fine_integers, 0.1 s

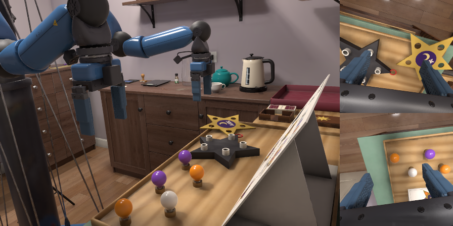R 589 -244 242, 0 0 -100, 0 100 0, 94. L 597 278 175, 0 0 -100, 0 100 0, 94. Base. Camera 984 -672 417, -47 84 -29, 88 47 -7
58909,-24440,24216,-1,31413,15,9400,59675,27842,17530,-2,31413,17,9400,0,0,0

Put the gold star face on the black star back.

58973,-24370,24196,0,31420,-1,9400,59739,27908,17471,0,31420,0,9400,2204,2467,-122
